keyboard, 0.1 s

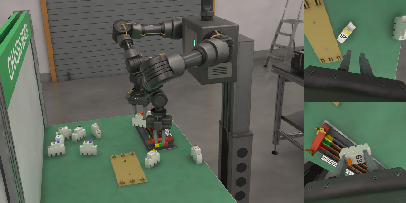R -97 755 1784, 0 100 0, -91 0 41, 44. L 3 753 1479, 0 100 0, 99 0 -17, 24. Base. Camera 895, -1 35 94, 100 4 0

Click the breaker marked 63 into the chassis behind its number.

R> d19 f7 w2 q9 x11
